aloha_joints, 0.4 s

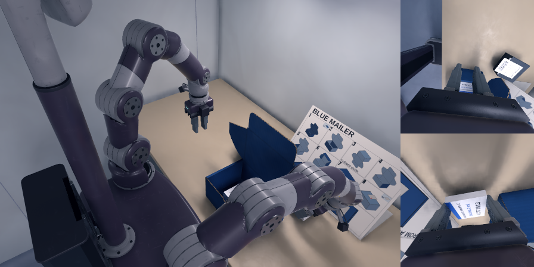R joints 2 65 25 46 35 51 -117, 575 -104 42, -1 45 -89, -100 -2 0, 82. L joints 19 5 26 109 0 40 -110, 367 296 246, -1 0 -100, 100 0 -1, 28. Torso joints 807. Base. Camera -62 -437 951, 38 65 -66, 85 -53 -3
[0.338, 0.086, 0.455, 1.907, 0.001, 0.703, -1.913, 0.30, 0.032, 1.132, 0.435, 0.807, 0.616, 0.895, -2.042, 0.87, 0.807, 0.000, 0.000, 0.000]

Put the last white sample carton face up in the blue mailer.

[0.338, 0.086, 0.455, 1.907, 0.001, 0.703, -1.914, 0.30, 0.156, 1.018, 0.474, 0.891, 0.576, 0.888, -2.042, 0.83, 0.807, 0.000, 0.000, 0.000]
